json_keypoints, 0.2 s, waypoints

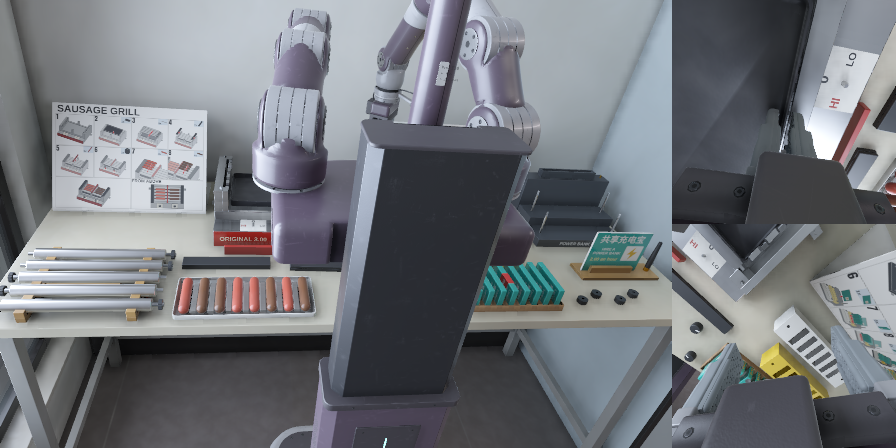R 475 -76 1100, 1 0 -100, 87 -50 1, 94. L 465 128 915, 0 0 -100, -100 0 0, 13. Base. Camera -726 242 1610, 83 -16 -53, -12 -99 10
{"right": {"points": [473.6, -75.8, 1219.6, 425.2, -47.4, 1099.2, 524.0, -104.2, 1100.1]}, "left": {"points": [464.9, 128.6, 1035.0, 449.0, 128.3, 915.0, 481.6, 128.5, 915.1]}, "base": [0.0, 0.0, 0.000]}

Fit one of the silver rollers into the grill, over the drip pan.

{"right": {"points": [473.7, -75.7, 1219.6, 425.5, -47.0, 1099.2, 524.0, -104.4, 1100.1]}, "left": {"points": [463.9, 128.4, 1083.0, 448.2, 127.7, 963.0, 480.8, 128.1, 963.1]}, "base": [0.6, -0.2, -0.001]}
